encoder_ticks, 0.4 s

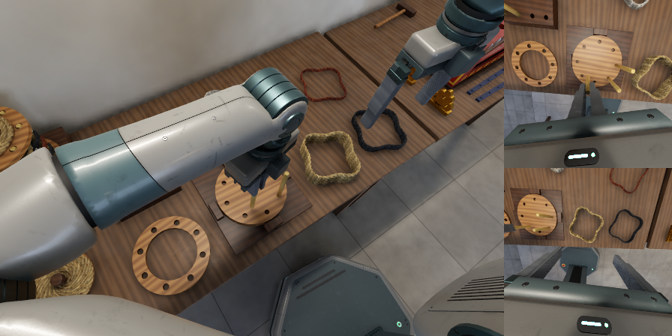R joints 107 25 -79 120 -67 98 -81, 438 -58 302, 0 0 -100, 0 -100 0, 128. L joints 114 50 -109 132 100 -80 99, 453 230 177, 1 1 -100, 34 -94 -1, 11. Torso joints 668. Base. Camera 267 362 701, 39 -24 -89, -45 -89 5
3261,2332,1154,3418,1280,3161,1121,128,3341,2612,804,3549,3185,1140,3174,11,668,0,0,2048

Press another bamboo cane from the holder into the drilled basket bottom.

3262,2331,1154,3418,1280,3161,1122,128,3330,2567,816,3589,3182,1160,3257,0,668,0,0,2048
